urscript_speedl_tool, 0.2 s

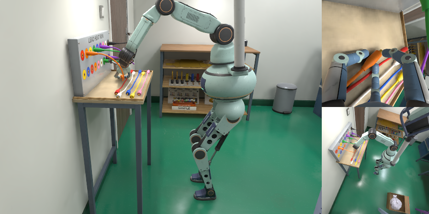R -259 397 1615, -25 64 72, 72 -37 59, 34, tips 0 -25 146, 22 13 146, -21 13 147. Base. Camera 1245, 1 36 93, 100 -1 0

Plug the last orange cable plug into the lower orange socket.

speedl(in_tool([-0.019, -0.011, 0.020, 0.00, 0.00, 0.00]), a=5)
rq_move(194)
set_thumb([0.000, 0.000, 0.000])
set_index([0.000, 0.000, 0.000])
set_middle([0.000, 0.000, 0.000])
set_base([0.000, 0.000, 0.00])
